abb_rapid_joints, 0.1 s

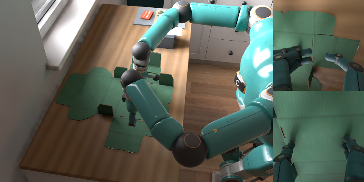R joints 113 37 -79 81 88 -83 -18, 557 -9 17, 5 0 -100, 6 100 0, 126, tips 0 -75 145, 12 74 147, -12 73 147. L joints 101 65 -63 97 97 -85 -39, 541 162 68, -1 -19 -98, 5 98 -19, 31, tips 0 24 130, 12 -23 131, -12 -24 130. Torso joints 366. Base. Camera 402 896 951, 13 -70 -71, -99 -17 -1
T_ROB_R: MoveAbsJ [112.8,36.7,-79.2,80.8,87.6,-83.4,-17.6], vmax, fine, tool0;
T_ROB_R: g_MoveTo 126.1;
T_ROB_R: Set_thumb [0.0,-74.6,145.4];
T_ROB_R: Set_index [11.5,74.0,146.6];
T_ROB_R: Set_middle [-11.5,72.8,147.0];
T_ROB_L: MoveAbsJ [100.5,65.3,-63.1,96.9,96.8,-84.5,-38.7], vmax, fine, tool0;
T_ROB_L: g_MoveTo 30.5;
T_ROB_L: Set_thumb [0.0,24.4,129.9];
T_ROB_L: Set_index [11.5,-23.0,130.6];
T_ROB_L: Set_middle [-11.5,-23.5,130.4];
Set_torso [366.5];
Set_base [0.0,0.0,0.0];

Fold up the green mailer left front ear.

T_ROB_R: MoveAbsJ [112.2,35.0,-80.6,79.2,86.6,-83.2,-17.4], vmax, fine, tool0;
T_ROB_R: g_MoveTo 116.1;
T_ROB_R: Set_thumb [0.0,-63.8,149.1];
T_ROB_R: Set_index [11.5,67.0,149.3];
T_ROB_R: Set_middle [-11.5,72.8,146.0];
T_ROB_L: MoveAbsJ [97.7,71.1,-62.9,107.1,96.1,-83.7,-35.0], vmax, fine, tool0;
T_ROB_L: Set_thumb [0.0,24.2,130.0];
T_ROB_L: Set_index [11.5,-23.1,130.8];
T_ROB_L: Set_middle [-11.5,-22.9,130.5];
Set_base [-0.1,-0.1,0.0];
